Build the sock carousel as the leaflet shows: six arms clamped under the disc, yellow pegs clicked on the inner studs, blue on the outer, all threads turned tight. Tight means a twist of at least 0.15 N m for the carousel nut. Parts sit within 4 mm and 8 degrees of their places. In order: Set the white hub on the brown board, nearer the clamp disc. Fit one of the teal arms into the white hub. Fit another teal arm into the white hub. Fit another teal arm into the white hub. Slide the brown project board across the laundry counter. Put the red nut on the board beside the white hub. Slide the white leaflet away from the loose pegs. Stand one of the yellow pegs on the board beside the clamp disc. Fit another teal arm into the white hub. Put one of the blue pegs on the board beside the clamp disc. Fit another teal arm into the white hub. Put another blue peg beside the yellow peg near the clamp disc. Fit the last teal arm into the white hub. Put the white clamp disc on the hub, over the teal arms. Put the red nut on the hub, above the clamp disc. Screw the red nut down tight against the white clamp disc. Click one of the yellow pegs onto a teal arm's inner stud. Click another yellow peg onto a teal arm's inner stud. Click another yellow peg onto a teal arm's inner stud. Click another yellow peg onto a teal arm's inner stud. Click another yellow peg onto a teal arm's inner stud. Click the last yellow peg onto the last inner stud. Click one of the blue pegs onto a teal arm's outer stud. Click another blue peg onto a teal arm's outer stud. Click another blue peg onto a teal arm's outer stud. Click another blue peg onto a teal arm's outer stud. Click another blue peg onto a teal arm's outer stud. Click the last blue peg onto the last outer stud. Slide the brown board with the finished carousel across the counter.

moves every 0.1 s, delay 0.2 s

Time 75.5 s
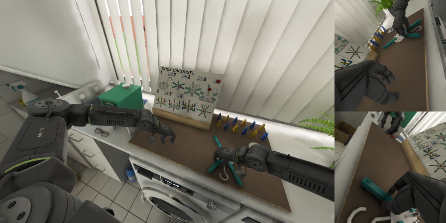C539 R563636320499600501443499582004t513527604i513548605m506538552r491535547l482535543e619563246 L501622341501600499405501468025t513480604i520442605m505442605r492466556l482467550e409557316 E524538

R500499499
hold
hold
hold
hold
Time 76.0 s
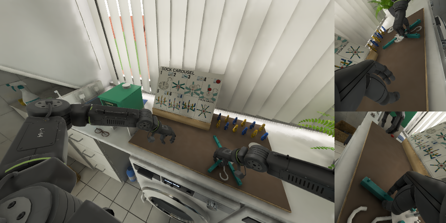C539 R563636320499600501443499582004t513527604i513548605m506538552r491536547l482535543e618563246 L501622341501600499405501468025t513480604i520442605m505442605r492466556l482467550e409557316 E524538

hold
Rt500507498i501494498
Rt500499500i500499500
Ri500501500
Rt500499500i500502500
Rt500498500i500502500
Rt500497500i499503500
Rt500494500i499508500m500499504r500499503l500499503
Rt500496500m500500504
Rt500499500m500499503r500499506l501498505
Rm500498504r500499504
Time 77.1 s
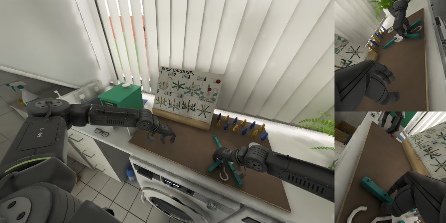C539 R563636320499600501443499582013t513520604i512555606m506537554r491535549l482534544e618563246 L501622341501600499405501468025t513480604i520442605m505442605r492466556l482467550e409557316 E524538

R500494498m500498504r500500503l500500502
R500483498m499500502r500500502l500500501
R500470499m499500502l500500501
R499459499l500500501
R499463499m500500502r500499501l500500501
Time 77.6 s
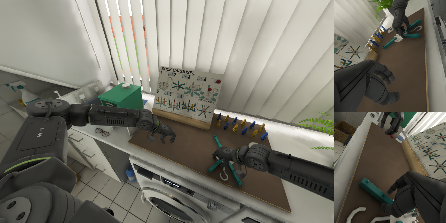C539 R564633320499600501443499582014t513520604i512559606m505536559r491534554l482533548e619562245 L501622341501600499405501468025t513480604i520442605m505442605r492466556l482467550e409557316 E524538

R499475499
R500488499l501500501
Rm500501501
hold
hold
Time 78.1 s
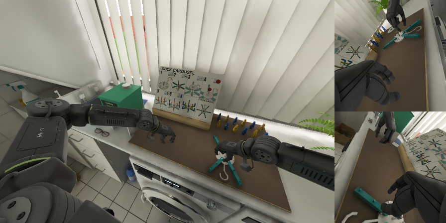C539 R563622320499600501443499582014t513521604i512559606m505536561r492534555l482533550e620557244 L501622341501600499405501468025t513480604i520442605m505442605r492466556l482467550e409557316 E524538

Rm500500501
B506499500
B513498500
B515498499
B509499499
hold
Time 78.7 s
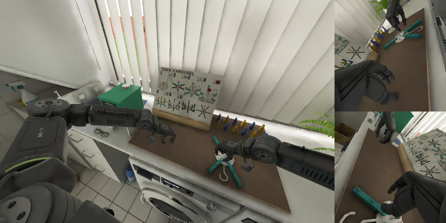C538 R564622321499600501443498582014t513520604i512559606m505536562r492533555l482533550e621557245 L501622342501600499405501468025t513480604i520442605m505442605r492466556l482467550e410557317 E524538

hold
hold
hold
hold
hold
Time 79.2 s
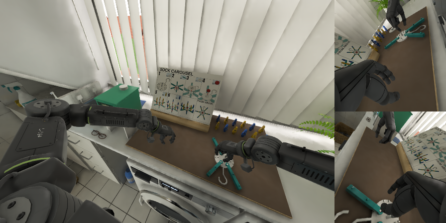C538 R563622320499600501443498582014t513520604i512559606m505536562r492533555l482533550e621557244 L501622341501600499405501468025t513480604i520442605m505442605r492466556l482467550e409557316 E524538

hold
hold
R504494513507495490500
R509490531514489480500
R514487548522483471500
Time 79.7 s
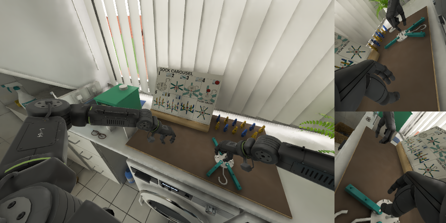C539 R563622320499600501443499582014t513520604i512559606m505536562r492533555l482533550e620557243 L501622341501600499405501468025t513480604i520442605m505442605r492466556l482467550e409557316 E524538

R517484558528480467500
R519483562533478465500
R521482563536476466500
R522482563539476468500
R523483565542475470500
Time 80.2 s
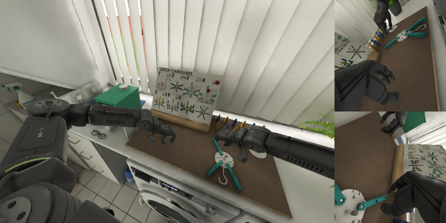C539 R570617339530590532426501567014t513521604i512559606m505536562r492533555l482533550e615555252 L501622341501600498405501468025t513480604i520442605m505442605r492466556l482467550e409557316 E524538

R524483566544475473500
R524486564545474475500
R524491557542477479500
R523500547536480483500
R518510531526486489500
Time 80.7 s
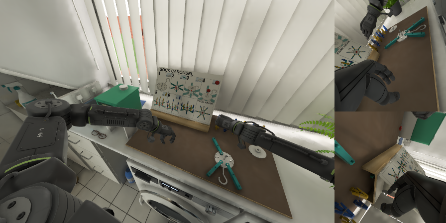C539 R579608369537540584408503539014t513521604i512559606m505536562r492533555l482533550e610567257 L501622341501600499405501468025t513480604i520442605m505442605r492466556l482467550e409557316 E524538

R512516517517491494500
R506513507510496497500
hold
R500502499
hold
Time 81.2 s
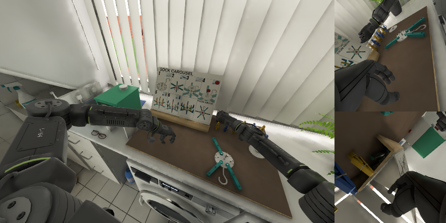C539 R585609383522503598403507521014t513521604i512559606m505536562r492533555l482533550e597585264 L501622341501600499405501468025t513480604i520442605m505442605r492466556l482467550e409557316 E524538

hold
hold
hold
R500496498
R500482496
R499464494
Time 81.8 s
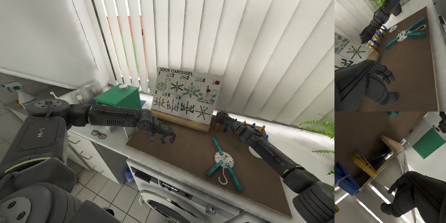C539 R585610384522501598403507522014t513521604i512559606m505536562r492533555l482533550e596586264 L501622341501600499405501468025t513480604i520442605m505442605r492466556l482467550e409557316 E524538

R498446486
R496437479
R496452480
R498472487
hold
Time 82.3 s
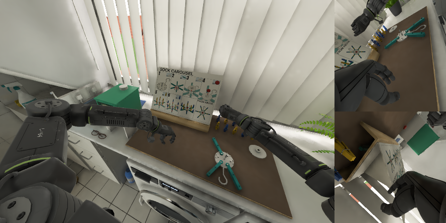C539 R585593380522501598403508522014t513521604i512559606m505536562r492533555l482533550e605578260 L501622341501600498405501468025t513480604i520442605m505442605r492466556l482467550e409557316 E524538

hold
hold
hold
hold
hold
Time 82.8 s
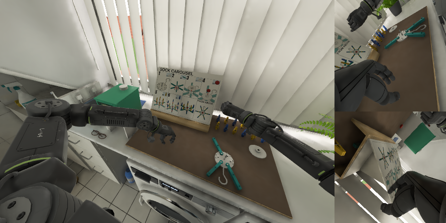C539 R584589378522501598403508522014t513521604i512559606m505536562r492533555l482533550e609574257 L501622341501600498405501468025t512480604i520442605m505442605r492466556l482467550e409557316 E524538

R500498498
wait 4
Rt500497501i501504501m500500504
Rt500487502i501514501m499504518
Rt500477501i504523500m498522536
Rt500474498i506524498m499541537
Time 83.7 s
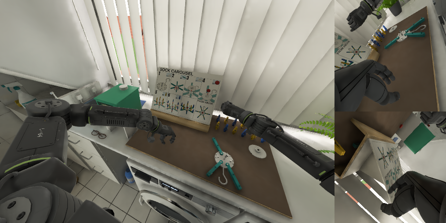C539 R584588378522501598403507522015t513520604i513560606m505536563r492533555l482533550e609574257 L501622341501600499405501468025t513480604i520442605m505442605r492466556l482467550e409557316 E524538

Rt500482497i505516497m501547522
Ri504507498m502530505
Rt500496499m501516499
Ri501501500
R499499498498501501500t500502501i500495501m500496500
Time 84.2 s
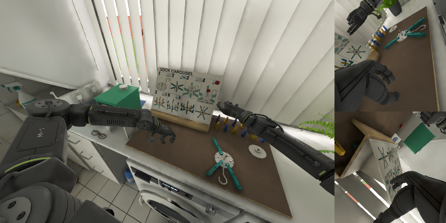C539 R584588378522501598403507522080t513491604i519588604m505583606r492533555l482533550e609574257 L501622341501600499405501468025t513480604i520442605m505442605r492466556l482467550e409557316 E524538

R496497498490509504500t500508501i500489501m500488500
R493495496479519507500t500512501i500486500m500487500
R490494495470528513500t500511501i500489500m500487501
R491495493464535518500i500489500m500488500e478408527
R495496492461539523500t500504499i500487500m500488500e463409529
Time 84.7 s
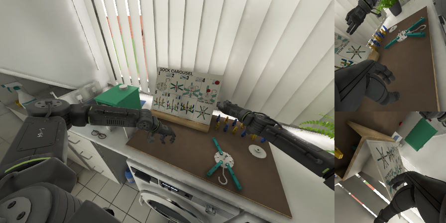C539 R583588378529511595404506528069t512496604i520578605m505578605r492533555l482533550e609568258 L501622341501600499405501468025t513480604i520442605m505442605r492466556l482467550e409557316 E524538

R497495492462541526500t500503498i500488500m500488500e454425529
R497494492464541531500t500507499i500495500m500495500e455451527
R494493493468540535500t500510500i500495500m500495500
R492494493472539540500t500512500
R492495493477538543500t500505500i500499500m500499500
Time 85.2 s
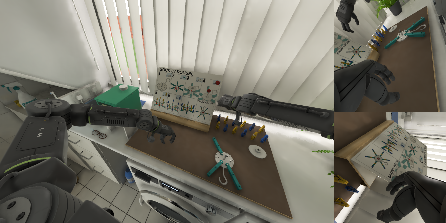C539 R582588375556565552430503571041t513507605i520561605m505560605r492533555l482533550e598537268 L501622341501600499405501468025t513480604i520442605m505442605r492466556l482467550e410557316 E524538

R494497492482538545500t500504499i500496499m500497499l500500499
R496499491487538546500t500502500i500499500m500499500l500499500
R498506490492539547500m500499500l500499500e509514497
R499516489497539548500t500507499i500498500m500497499r500500499l500500499e521516490
R500533488503538547500t500501500i500501500m500501500r500501500l500501500
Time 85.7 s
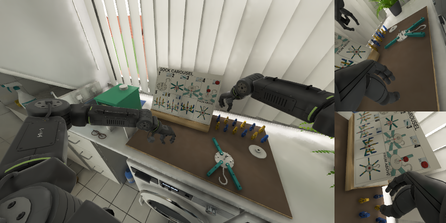C539 R578588371519598502476502597026t513517604i520556605m505557605r492533555l482533550e591539274 L501622341501600499405501468025t513480604i520442605m505442605r492466556l482467550e409557316 E524538

R500549487507537545500t500502500i500501500
R499551488509531538500r500500501
R498545490510524529500
R498538491510519522500
R497535491509517519500
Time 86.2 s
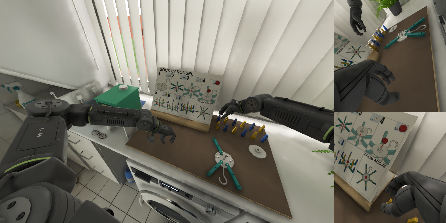C539 R576601368458590512528501596024t513521604i520557605m505558605r492534555l482533550e602547267 L501622341501600499405501468025t513480604i520442605m505442605r492466556l482467550e409557316 E524538

R493536491509515519500
R489541492510515520500
R488545494513517521500
R492540499512516516500
R495531503509513511500
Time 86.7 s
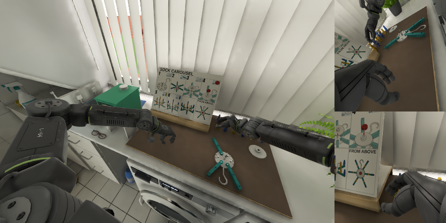C539 R573617366440572535550500586024t513521604i520558605m505558605r492534556l482533550e607558263 L501622341501600499405501468025t513480604i520442605m505442605r492466556l482467550e409557316 E524538

R496520504
R497511503503505503500
hold
hold
hold
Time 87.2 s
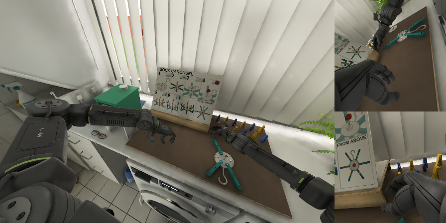C539 R569629367436558551563500578024t513521604i520558605m505558605r492534556l482533550e604585257 L501622341501600499405501468025t513480604i520442605m505442605r492466556l482467550e409557316 E524538

hold
R496501502
R492504505
R490507508
R489508509
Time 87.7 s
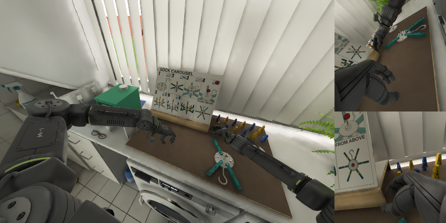C539 R569629368437557552564500577024t513521604i520558605m505558605r492534556l482533550e603586257 L501622341501600499405501468025t513480604i520442605m505442605r492466556l482467550e409557316 E524538

R489509508
R489508507
R493505505
hold
R499500500
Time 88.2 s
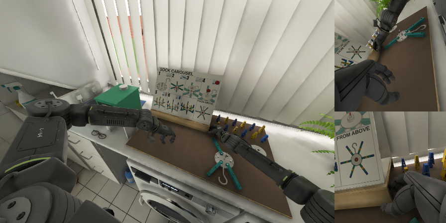C539 R565633371437557552564500577024t513521604i520558605m505558605r492534556l482533550e598589261 L501622341501600499405501468025t513480604i520442605m505442605r492466556l482467550e409557316 E524538

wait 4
R500500499
hold
hold
hold
R499499495t500503500i500497500m500497500
R498499490i500499500m500499500
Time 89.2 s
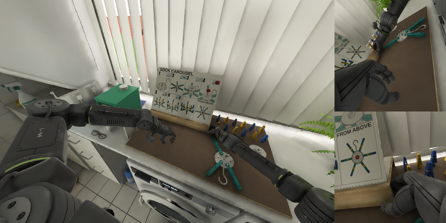C539 R564634373437557552564500577024t513521604i520558605m505558605r492534556l482533550e597589262 L501622341501600499405501468025t513480604i520442605m505442605r492466556l482467550e409557316 E524538

R497499487t500507498i499497499m500497499r500500498l500500499
R497499486t500499500i500499500m500499500r500500499l500499500e507502492
R496500485t500503500i500497500m500495499
R496499483t501507498i499492498m500491497r500501498l501500498
R495499482t501511497i498488497m499487496r500500497
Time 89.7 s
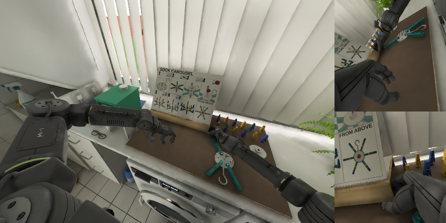C539 R563634370437557553564500577021t513526603i520559606m505561606r492534555l482533550e598591259 L501622341501600498405501468025t513480604i520442605m505442605r492466556l482467550e409557315 E524538

R495499480
R494499478m498482495r500500498l501500498
R494499476r500500498
R494499475r500500498l500500498
R494499475r500500498l500500498
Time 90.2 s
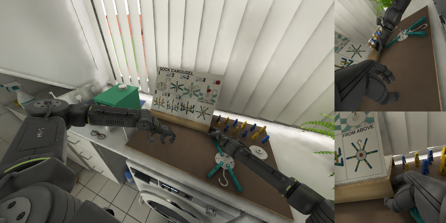C539 R562633365437557552564500577022t514535601i522569607m507571608r492534552l483533547e601592253 L501622340501600498405500468025t513480604i520442605m505442605r492466556l482467550e408556313 E524538

R495499479r500500498
R494500481r500501498l500501498
R494500482
R494500480
R493499477r500501499l500501499
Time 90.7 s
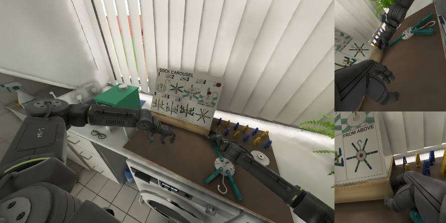C539 R560633359437557553564499577018t514536601i521566607m506567608r492534549l482533544e603594250 L501622340501600498405501468025t513480604i520442605m505442605r492466556l482467550e409557314 E524538

R493499475
R493499475
R494499478r499501499
R494500481e504501492
R494500481
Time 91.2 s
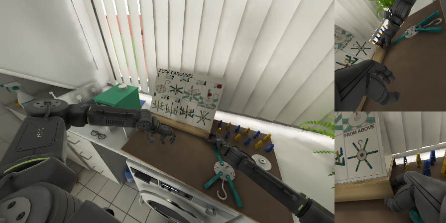C539 R559633354437557553564499577018t514536601i521566607m506567608r492535547l482535543e605596245 L501622340501600498405501468025t513480604i520442605m505442605r492466556l482467550e408557314 E524538

R494500480
R493499477
R493499475
R493499475
R494499480
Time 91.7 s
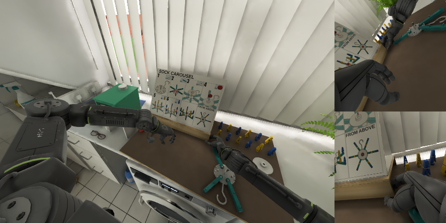C539 R557633349437557553564499577022t514536601i522570607m507572608r491536547l482535543e606597241 L500623340501600498405500468025t513480604i520442605m505442605r492466556l482467550e408556313 E524538

hold
hold
hold
hold
hold
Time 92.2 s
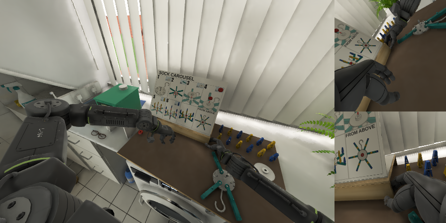C539 R556633345437557553564499577016t514536601i521564606m506565608r491536547l482535543e607598239 L501622340501600498405501468025t513480604i520442605m505442605r492466556l482467550e409557315 E524538

hold
hold
hold
hold
hold
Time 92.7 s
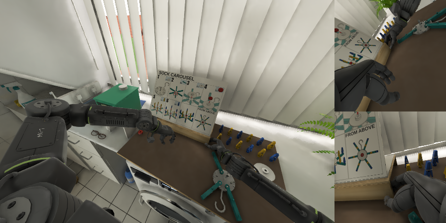C539 R556633345437557553564499577015t514536601i521564606m506565608r491536547l482535543e607598239 L501622340501600498405500468025t513480604i520442605m505442605r492466556l482467550e409557315 E524538

hold
hold
R496500490
R495500485
R494500481
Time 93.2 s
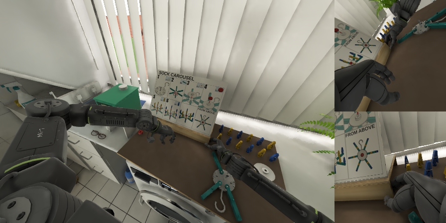C539 R556633345437557553564499577016t514536601i521564606m506565608r491536547l482535543e607598239 L501622340501600498405500468025t513480604i520442605m505442605r492466556l482467550e409557315 E524538

R493499479
hold
R495499484
hold
hold
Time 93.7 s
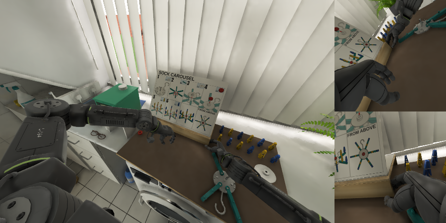C539 R555633341437557553564499577022t514536601i522570607m507571608r491536547l482535543e607599236 L500622340501600498405500468025t513480604i520442605m505442605r492466556l482467550e408556313 E524538

hold
hold
hold
hold
hold
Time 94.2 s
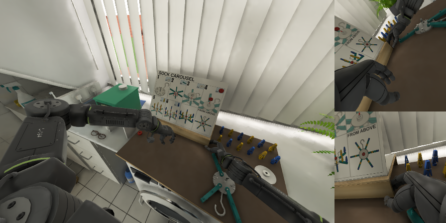C539 R555633341437557553564499577020t514536601i522568607m506570608r491536547l482535543e608599236 L501622340501600498405501468025t513480604i520442605m505442605r492466556l482467550e408557314 E524538

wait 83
R500498497500500500500
hold
hold
hold
hold
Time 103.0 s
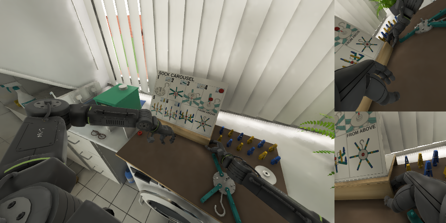C539 R555633342437557553564499577017t514536601i521565606m506566608r491536547l482535543e608599236 L501622340501600498405501468025t513480604i520442605m505442605r492466556l482467550e409557314 E524538

L485500507500487500500t500501500i500498500m500499500
R499498493t500497501i498487498m499486496r500500501l500500501 L468500517501474500500t500507500i500492500m500493500
R502495491t499492502i499490498m499489496r500499505l501498502 L451501528501460501500t500507500
R507491487499499500500t499487503i499493499m500491497r501497506l501499504 L442501534501452501500
R516485482497498498500t499489503r500499506l501499506 L437502538501447501500m500498500
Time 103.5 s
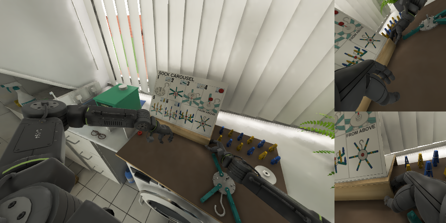C539 R555633342437557553564499577016t514536601i521564606m506565608r491536547l482535543e607599236 L497623343501600498410500457029t512481605i520439605m505440605r492466556l482467550e406557312 E524538

R526479476495497494500i498490499m500488497 L435502539501446501500
R536475471490493486500i498486498r500500502 L436503539501446501500
R545473469484490479500t500499500i499494499m500499500r500500501 L439505538501449501500
R552472468480487471500i501500500r500500501e531426490 L450509533501458502500e502500500
R555471465477485466500i501502500 L462511525501468502500
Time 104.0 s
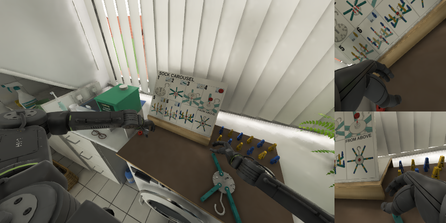C538 R563628336440564548561499579021t512522605i519556606m506556605r492534555l483533549e615590234 L472624359501600499459499409040t512487604i520434605m505435605r492466556l482467550e397559305 E524538

R557470462477484463500 L477508515501480501500
R555471460478484462500i500501500
R551473462481485463500 L495501501501496501500
R544477467484486467500
R530484478489490477500
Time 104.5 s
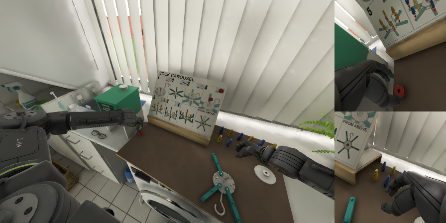C539 R586618322471594516545498589022t512522605i520556605m506556605r492534555l483533550e625564228 L458627369501600499501499400040t512487604i520434605m505434605r492466556l482467550e397559305 E524538

R516492488
hold
hold
hold
hold
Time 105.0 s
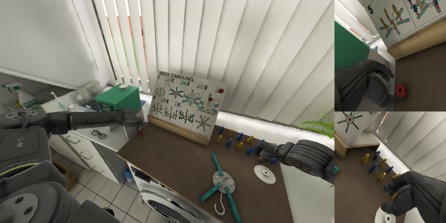C539 R598612313499600500533500595022t512522605i520557605m506556605r492534555l483533550e626558224 L457628369500600500502500400040t512487604i520434605m505434605r492466556l482467550e397559305 E524538

hold
hold
R500499499 L501499499
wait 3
L499508499
L498516499500500499500
L498522499
L499521499t500497500i500503500m500503500
